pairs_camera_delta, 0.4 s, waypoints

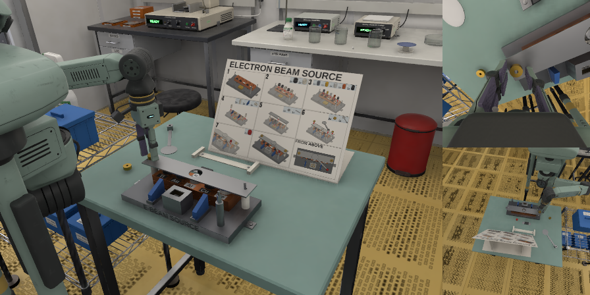R -194 11 1020, 5 87 49, 52 39 -76, 35. Base. Camera 595, -5 -87 -49

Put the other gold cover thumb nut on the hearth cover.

position x=-13 y=-22 z=-3 rotation rx=-0.3 ry=-4.8 rz=-2.7 grip=+5 | base forward=+0 left=+0 turn_left=+0.0
